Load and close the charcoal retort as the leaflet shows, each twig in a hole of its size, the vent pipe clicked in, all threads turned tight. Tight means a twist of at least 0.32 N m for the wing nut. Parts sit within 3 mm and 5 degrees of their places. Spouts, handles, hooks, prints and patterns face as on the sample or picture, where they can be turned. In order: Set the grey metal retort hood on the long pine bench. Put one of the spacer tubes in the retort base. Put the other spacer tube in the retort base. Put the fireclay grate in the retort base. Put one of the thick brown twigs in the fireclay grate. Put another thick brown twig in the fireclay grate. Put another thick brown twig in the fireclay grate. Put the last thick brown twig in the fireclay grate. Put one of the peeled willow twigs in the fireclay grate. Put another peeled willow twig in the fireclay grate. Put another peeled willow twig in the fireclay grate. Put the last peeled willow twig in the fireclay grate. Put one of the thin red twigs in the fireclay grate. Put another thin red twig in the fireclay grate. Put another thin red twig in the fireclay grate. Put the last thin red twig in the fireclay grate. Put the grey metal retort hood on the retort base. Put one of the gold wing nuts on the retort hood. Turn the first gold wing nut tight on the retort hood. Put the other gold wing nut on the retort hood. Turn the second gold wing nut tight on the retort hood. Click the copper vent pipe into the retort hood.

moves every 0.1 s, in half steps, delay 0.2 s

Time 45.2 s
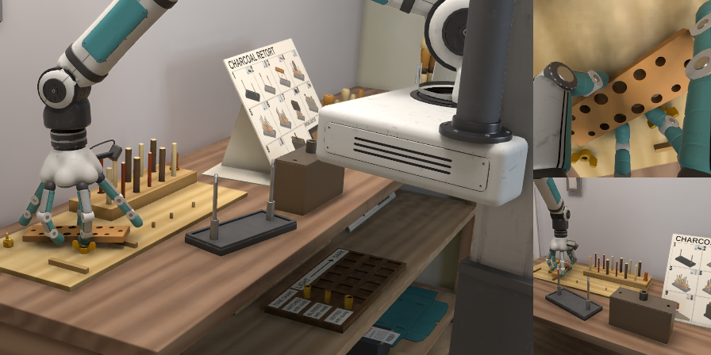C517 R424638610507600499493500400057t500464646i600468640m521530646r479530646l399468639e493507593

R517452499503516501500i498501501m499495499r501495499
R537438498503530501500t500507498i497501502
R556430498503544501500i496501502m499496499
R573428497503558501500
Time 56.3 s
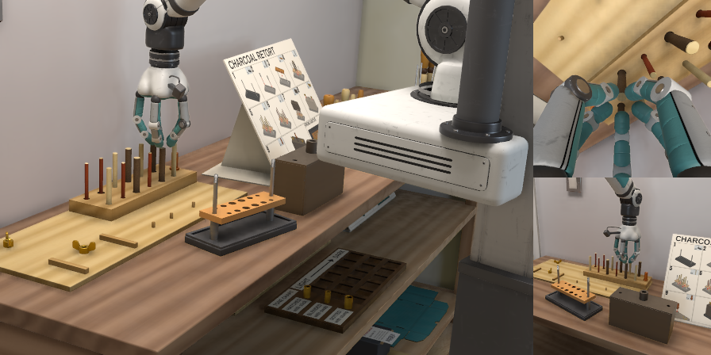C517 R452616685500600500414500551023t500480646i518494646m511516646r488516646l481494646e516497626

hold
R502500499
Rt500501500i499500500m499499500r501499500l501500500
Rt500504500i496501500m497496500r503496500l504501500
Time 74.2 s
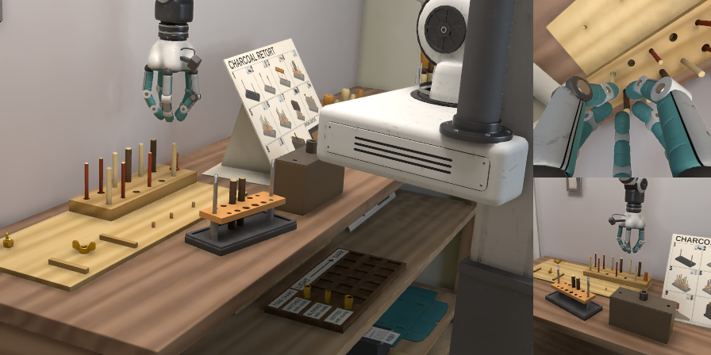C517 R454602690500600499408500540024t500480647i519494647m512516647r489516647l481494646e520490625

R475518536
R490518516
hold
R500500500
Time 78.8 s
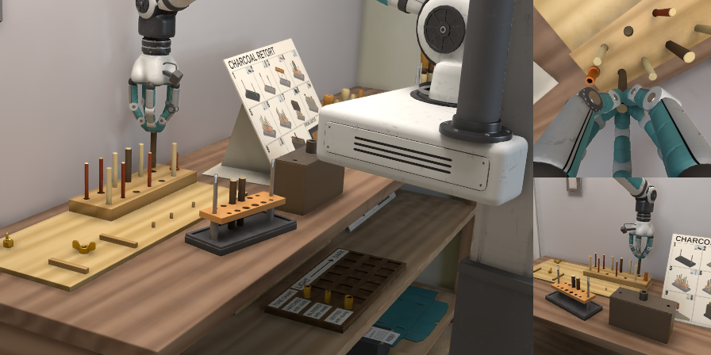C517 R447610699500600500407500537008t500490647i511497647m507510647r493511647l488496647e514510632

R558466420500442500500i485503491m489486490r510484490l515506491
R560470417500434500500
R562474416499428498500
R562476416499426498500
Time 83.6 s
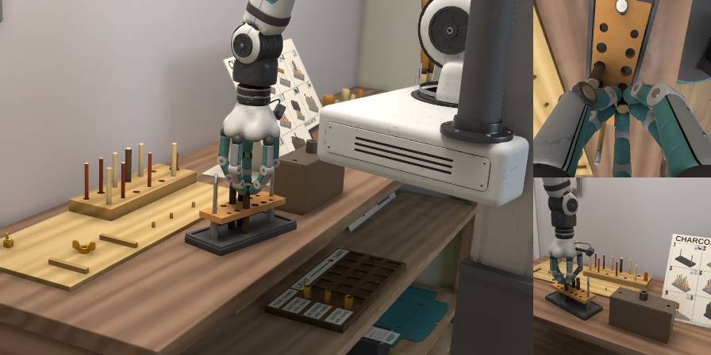C517 R496619629499600499511500401018t500484647i515496646m510514647r490514647l484495646e533464603

R503482501t500501500
R499470503
R491458509500504500500r501500500
R473454523500510500500t500499500i502499500m501501500r500501500l499499500
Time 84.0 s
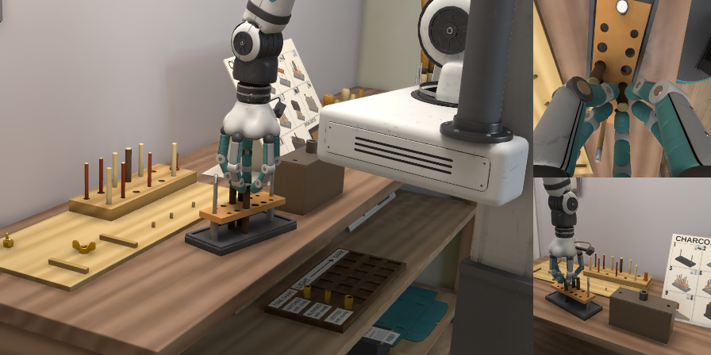C517 R496617629499600499511500401022t500481647i518495647m511515647r489515647l482494647e534463602

R452460544500518500500
R435470559500524500500r499501500
R426480568500528500500t500499500l499500500
R422484569500530500500
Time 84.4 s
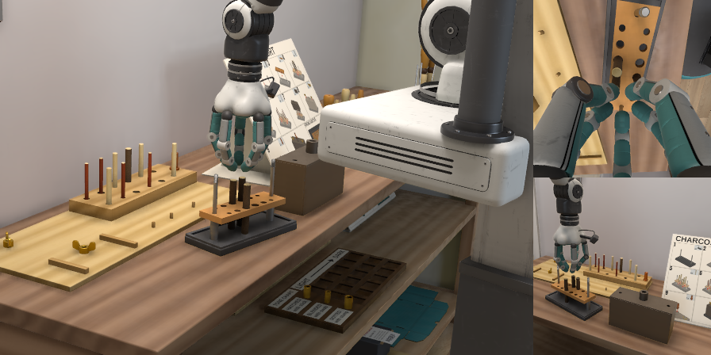C517 R490608634499600500503500400022t500481647i519494647m512516647r489515647l482494647e537461600

R422486569500534500500
R422486569500536500500
R424486569500536500500
R424486569502536499500
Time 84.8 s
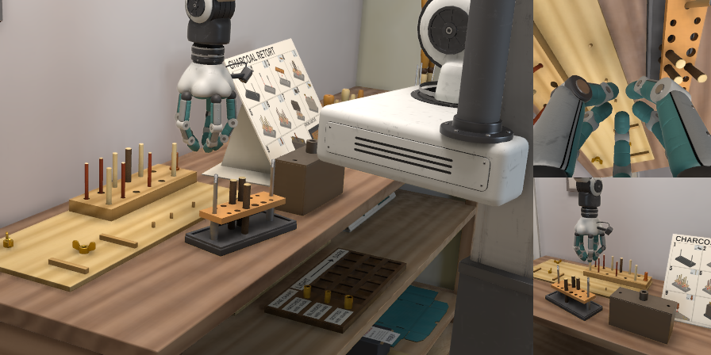C517 R473605649499600500480500402024t500480647i519494647m512516647r488516647l481494647e530468607

R422488569502536499500
R421488568501534502500
R422490569501530502500
R427496565501526502500
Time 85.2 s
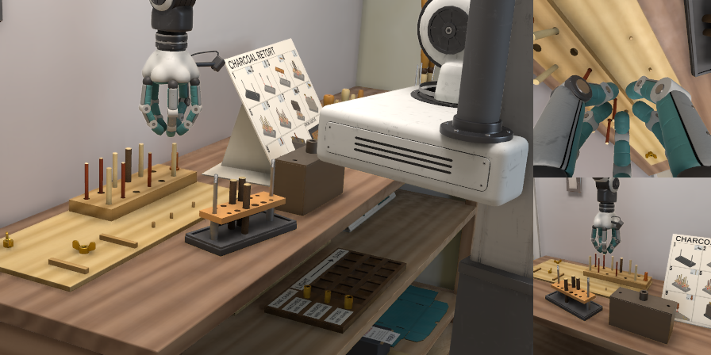C517 R455602664501600500454500411024t500480647i519494647m512516647r488516647l481494647e521479614

R436508556503520501500
R453514542503514501500
R475518523501508502500
R493514510501504502500
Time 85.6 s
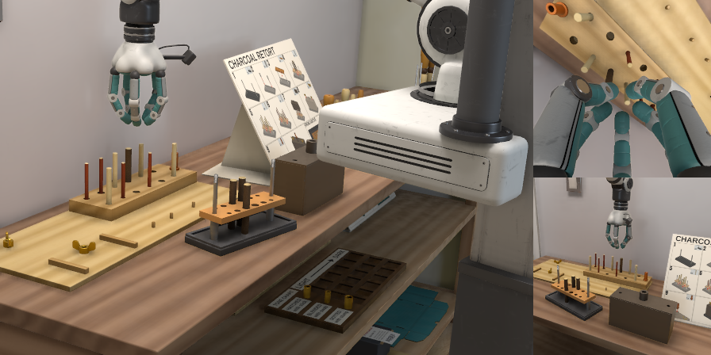C517 R439602678501600500438501422024t500480647i519494647m512516647r488516647l481494647e512496621

hold
R503500501
hold
hold
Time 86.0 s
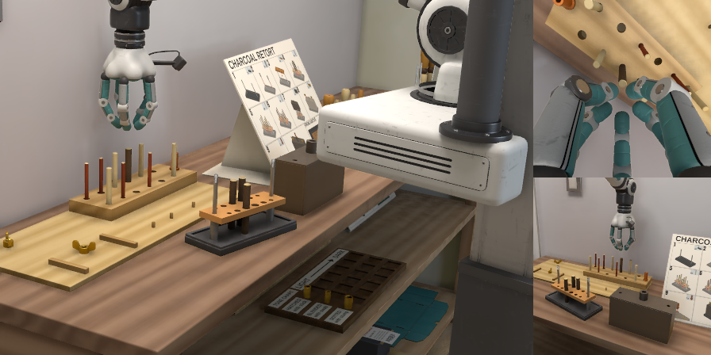C517 R436606681500600501434501425024t500480647i519494647m512516647r488516647l481494647e510502623

R502508499
R502520499
R502538499
R502552499
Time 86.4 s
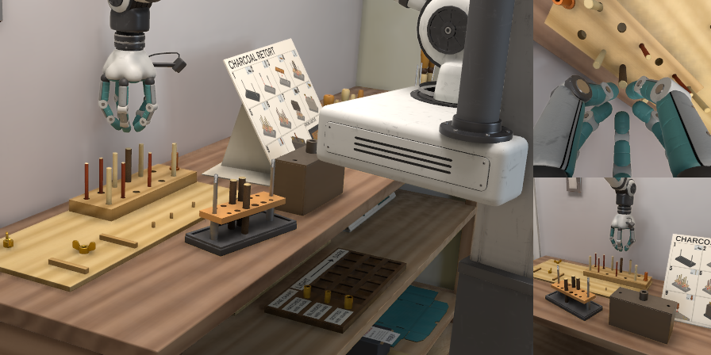C517 R436607681500600501434501425024t500480647i519494647m512516647r488516647l481494647e509503623

R504552498
R503540501
R503528501
R504520500
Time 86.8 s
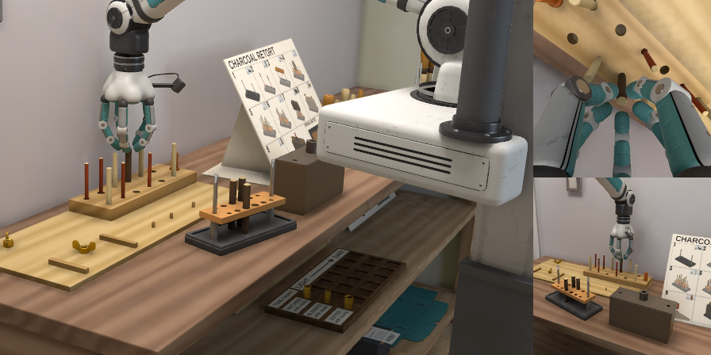C517 R436618681501600500434501425024t500480647i519494647m512516647r488516647l481494647e508508624

R504510498
R502502499
hold
Rt500502500i497501500m499499500r501498500l502501500
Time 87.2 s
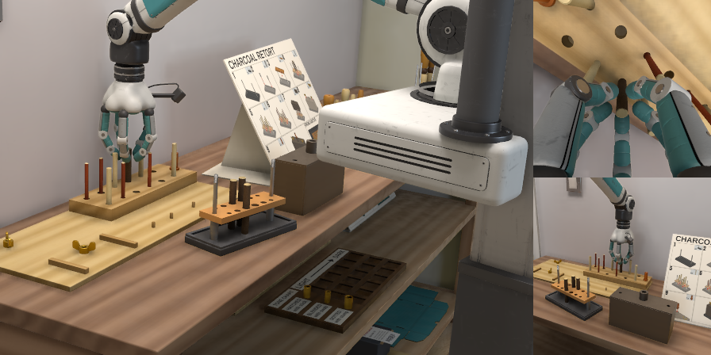C517 R436622681500600501434501425024t500480647i519494647m512516647r488516647l481494647e507511625

Rt500505500i494502500m497496500r503496500l505502500
Rr503496500
Rt500505500i494502499m497496500r504495500l505502500
Rt500505500i494502499m496496500r504495500l505502500
Rt500505500i494502500m497496500r504495500l505501500
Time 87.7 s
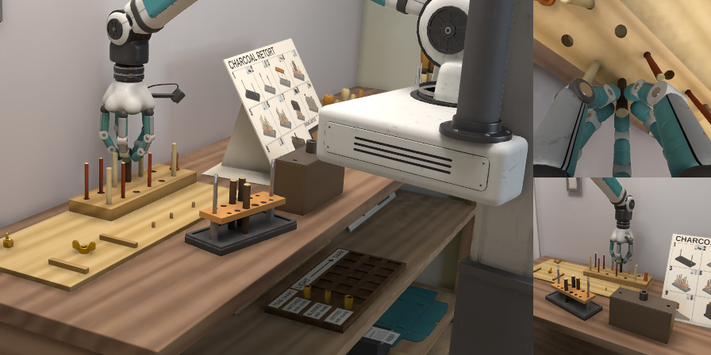C517 R435622681500600501434501425016t500484647i515495647m510513647r491513647l485495647e507512625

Rt500500499i499500500m496495500r501499499l506502500
Rt500505497i493502496m496494496r505493495l507502496
Rt500513492i481506487m489485488r512483487l518506488
Rt500521487i472509478m483477478r518476478l528509477
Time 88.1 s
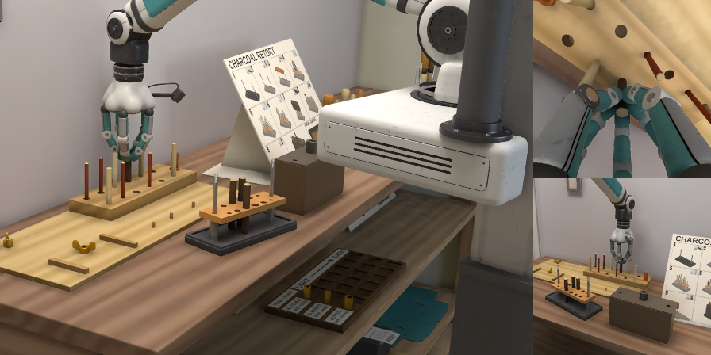C517 R435622681500600501434501425011t500487647i512496648m508511648r492511648l488496648e507511625

Rt500522486i469510475m482475476r519474476l530510475
Ri470510476
Rl529509476
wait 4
R503494501
R503490501
R503488501
R503486501498504501500
R504486503485518507500
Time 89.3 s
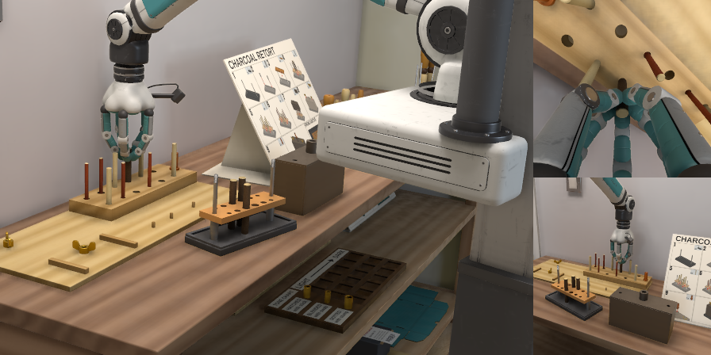C517 R435622681500600501434501424007t500489646i511497647m507509647r494509647l489497647e507512625

R504488503479524512500
R504492500507490497500
R501492493538456482500
R497490495513484494500
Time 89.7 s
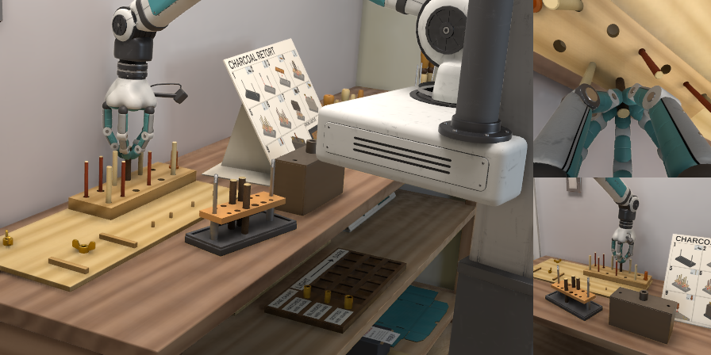C517 R435621681496600492427492432007t500489646i511496647m508509647r494510647l489498646e509512627

R504492503470534516500
R506494508486518507500
R502492499528468485500
R496490491520478491500
